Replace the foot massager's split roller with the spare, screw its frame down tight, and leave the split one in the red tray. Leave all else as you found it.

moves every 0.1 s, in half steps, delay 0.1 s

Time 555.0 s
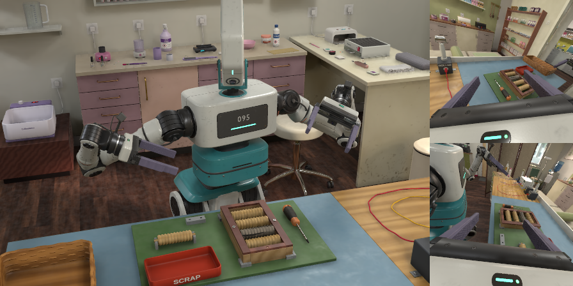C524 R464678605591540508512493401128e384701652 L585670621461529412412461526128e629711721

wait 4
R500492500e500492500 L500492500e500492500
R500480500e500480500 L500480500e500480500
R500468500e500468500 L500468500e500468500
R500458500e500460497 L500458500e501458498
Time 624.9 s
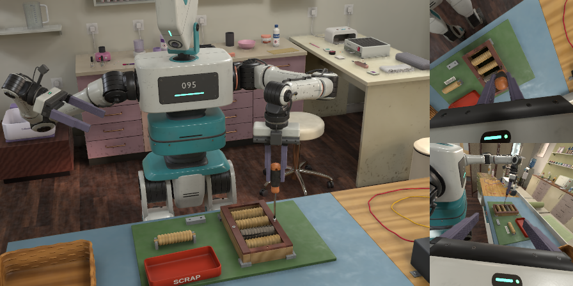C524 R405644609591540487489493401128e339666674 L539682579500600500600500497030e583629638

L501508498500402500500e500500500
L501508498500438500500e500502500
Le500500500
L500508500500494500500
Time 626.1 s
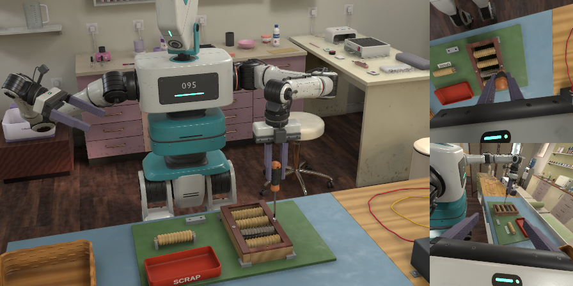C524 R405644609591540487489493401128e339666674 L539680579500600500600500508030e583628638

L502502501500598500500
L502500501500596500500
L502500501500596500500
L500500500500598500500e500500500
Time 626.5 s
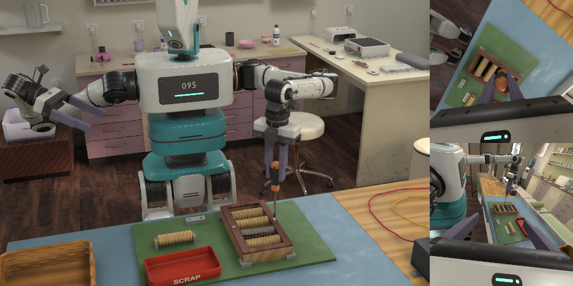C524 R405644609591540487489493401128e338666674 L539680579500600500578500438030e583629638

L500500500498598499500
L500498500498598499500
L502500501500598500500
L501500498500598500500e500498500
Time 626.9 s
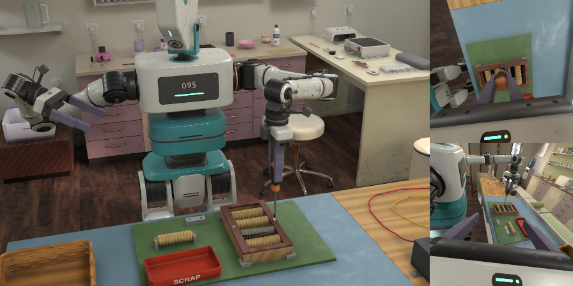C524 R405644609591540487489493401128e339666674 L539680579500600500523500403030e583629638

L501500498500598500500
L500500500500596500500
L500500500500596500500
L500502500500594500500e500502500
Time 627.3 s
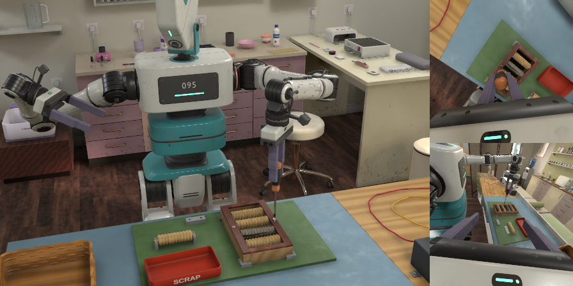C524 R405644609591540487489493401128e339666674 L539680579500600500451500413030e583630638

L500510500500570500500
L502516501498542499500
L502512501500520500500
hold
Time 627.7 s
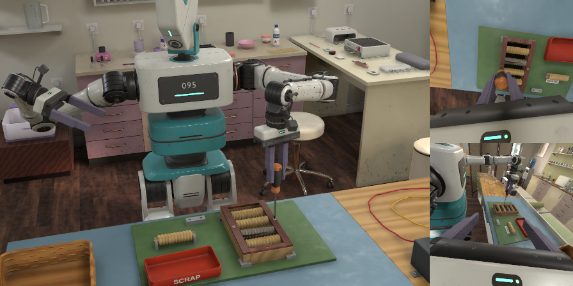C524 R405644609591540487489493401128e339666674 L539681579500600500413500450030e583631638

hold
L500508500
L500508500501492498500
L500508500500454500500
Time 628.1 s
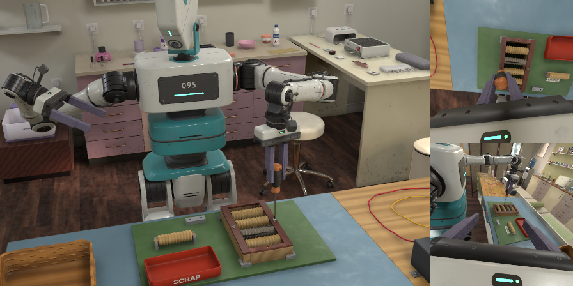C524 R405644609591540487489493401128e339666674 L539682579500600500412500452030e583631638

L502508501500414500500e500496500
L502508501502398501500e500496500
L502508501502394501500
L500508500502394501500
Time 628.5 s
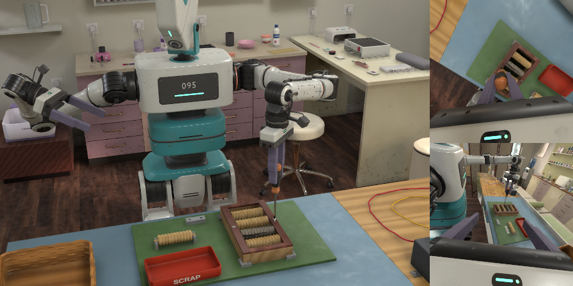C524 R405644609591540487489493401128e339666674 L539682579500600499456499410030e583630638

L499508502500394500500
L499508502500394500500e500496500
L500508500502394501500e498492499
L501508498502394501500
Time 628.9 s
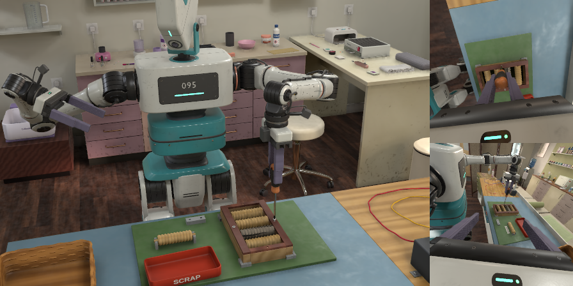C524 R405644609591540487489493401128e339666674 L539682579500600499533499406030e583630638

L500508500502394501500
L500508500500394500500
L500508500500394500500
L501508498500394500500e500498500
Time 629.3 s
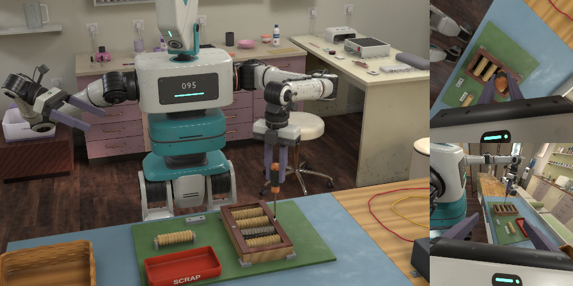C524 R405644609591540487489493401128e338666674 L539682579500600500591499458030e583630638

L501508498500392500500e500496500
L501508498500392500500e500498500
L501508498500402500500e500500500
L501508498500438500500e500500500
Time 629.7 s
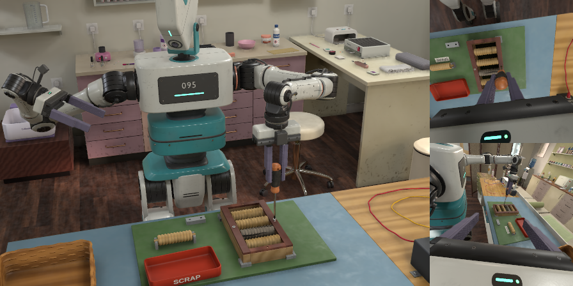C524 R405644609591540487489493401128e339666674 L539682579500600500594500535030e583629638

hold
hold
hold
L500500500500502500500
L500492500500504500500
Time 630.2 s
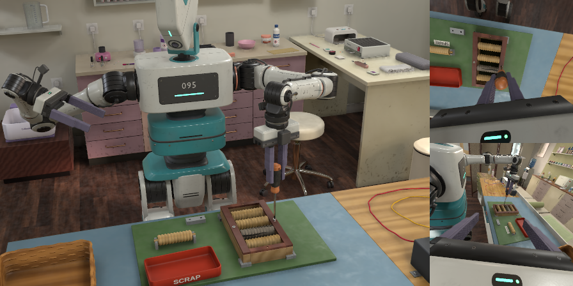C524 R405644609591540487489493401128e339666674 L539682579500600500586500551030e583628638

L500482500
L498476499
L491484499500504500500
L482494497500508500500
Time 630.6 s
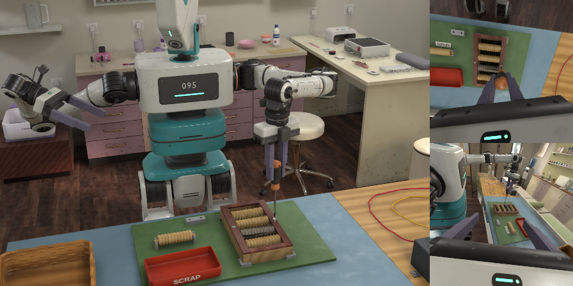C524 R405644609591540487489493401128e338666674 L539679579500600500587500549030e582627638

L467500494500514500500
L451502493500522500500
L437502492500528500500
L426502490499530502500
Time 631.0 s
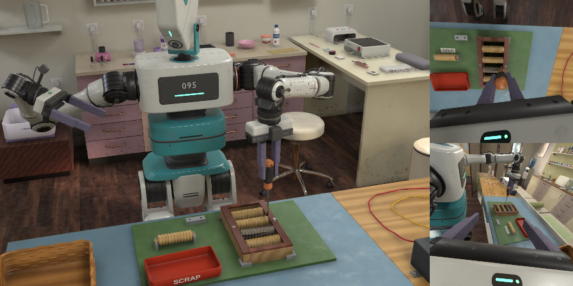C524 R405644609591540487489493401128e338666674 L532678578500600500592500539030e578627634

L422502489499532502500e451494465
L426502490500532500500e452490471
L435502491500530500500
L444500492499524502500
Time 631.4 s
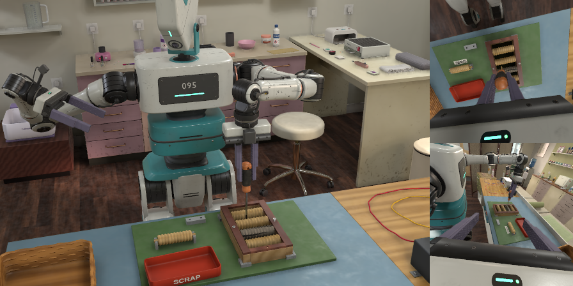C524 R405644609591540487489493401128e338666674 L515678575500600500599500515030e568626626

L462500495499516502500
L478500497500516500500
L488500499500548500500
L497500500500582500500
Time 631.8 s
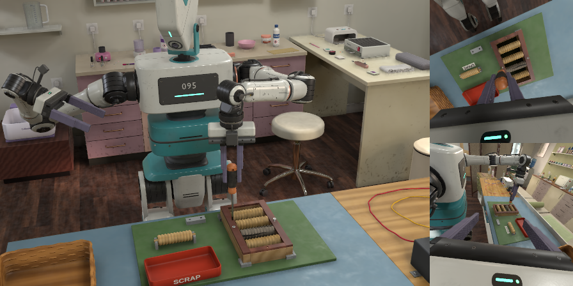C524 R405644609591540487489493401128e338666674 L506678574500600500600500500030e561626623

L502500501500596500500
L502500501500600500500e503498502
L502500501500600500500
L503500500498600499500
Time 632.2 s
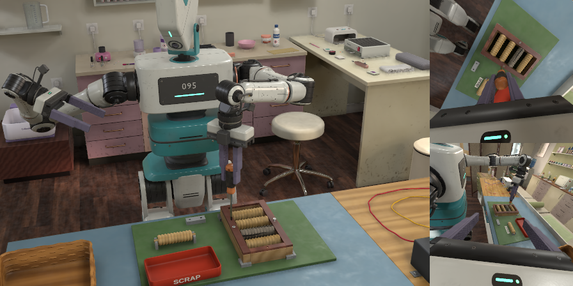C524 R405644609591540487489493401128e338666674 L506678574500600500577500436030e561626622

L503500500498600499500
L500500500500600500500
L500500500500602500500e502496501
L500500500500602500500
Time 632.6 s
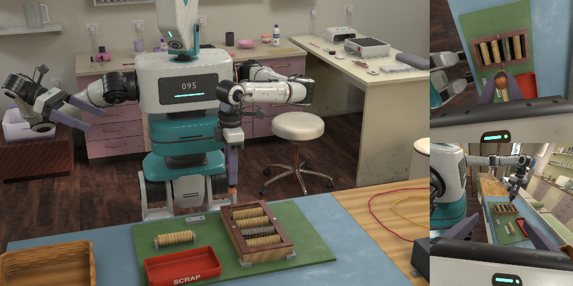C524 R405644609591540487489493401128e338666674 L506678574500600500510500401030e561628622

L500500500500600500500
L500500500500600500500
L501500498500600500500
L501500498500600500500e500498500
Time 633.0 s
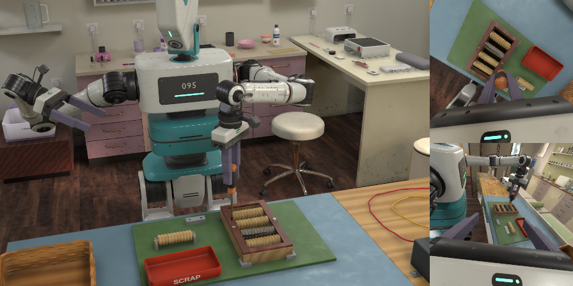C524 R405644609591540487489493401128e338666674 L506678574500600500437500422030e561628622

L500500500500600500500
L500500500500600500500
L500500500500602500500
L501498498500594500500
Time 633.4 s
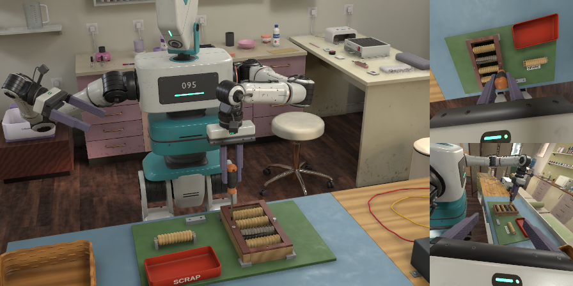C524 R405644609591540487489493401128e339666674 L506679574500600500401500488030e561628622

L500500500500558500500
hold
hold
L500500500500500500500
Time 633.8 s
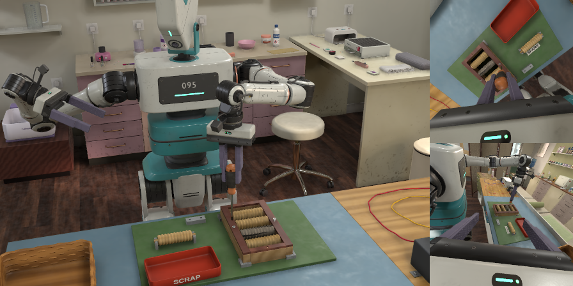C524 R405644609591540487489493401128e339666674 L506679574500600500405500533030e561629622

hold
L501500498500502500500
L505508489500506500500
L508516481500512500500e497502498
L506512487500520500500e498500499
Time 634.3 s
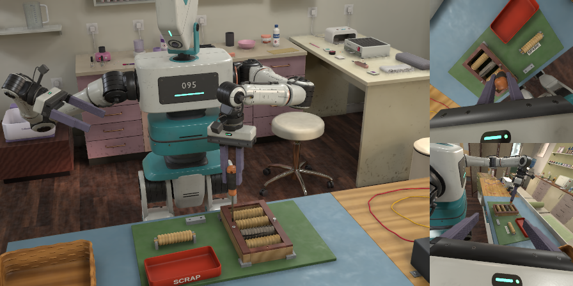C524 R405644609591540487489493401128e339666674 L507680572500600500407500536030e561630622

L502504494500526500500e502498504
L501506498497530500500
L500510500500528500500
L499512502500518500500
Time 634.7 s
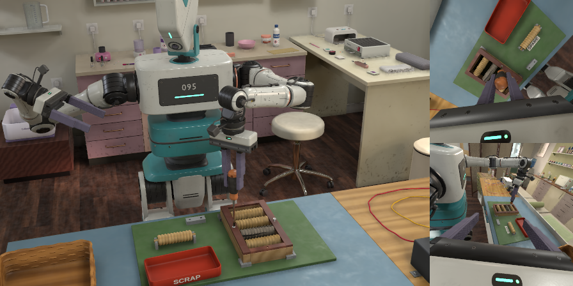C524 R405644609591540487489493401128e338666674 L508682571500600499416500554030e561630622

L500514500500498500500
L500514500500454500500
L501514498500414500500
L500514500500396500500
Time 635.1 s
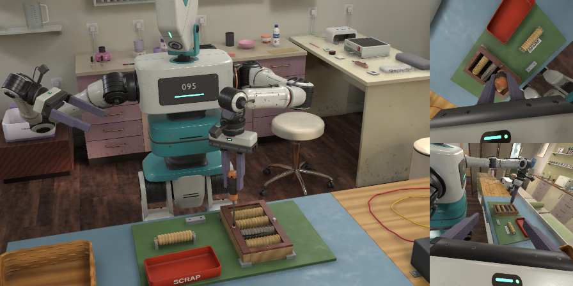C524 R405644609591540487489493401128e338666674 L508682571500600500407500538030e561631622

L500514500500392500500e504502501
Re502496504 L500514500500392500500e504500501
L500512500500392500500e502504501
L500512500500392500500e502504501
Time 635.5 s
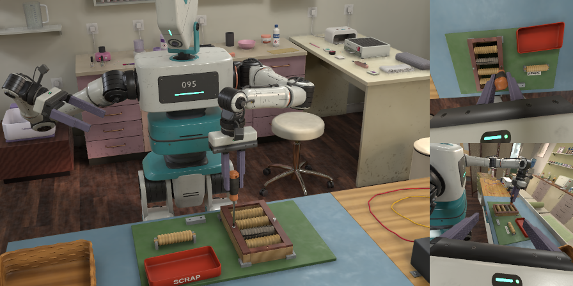C524 R405644609591540487489493401128e339665675 L508683571500600500409500459030e561630622

L500512500500392500500
L500512500499392502500
L500512500499392502500
L500512497502392501500
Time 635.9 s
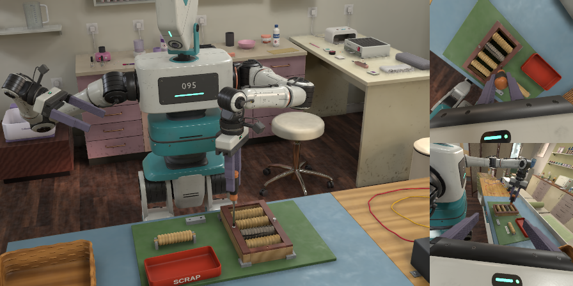C524 R405644609591540487489493401128e338666674 L508683571501600499467500406030e561630622

L500512497502392501500e500500500
L498512499500392500500
L500512500499392502500
L500512500499392502500
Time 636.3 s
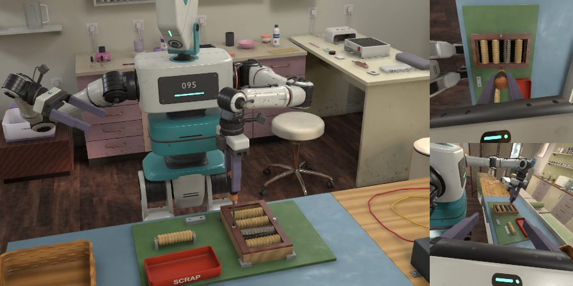C524 R405644609591540487489493401128e339666674 L508683571501600500546500411030e560630622

L500512497500392500500
L500512497500392500500e500502500
L500512497499392502500e503500500
Re500500500 L501512498499392502500e504502501
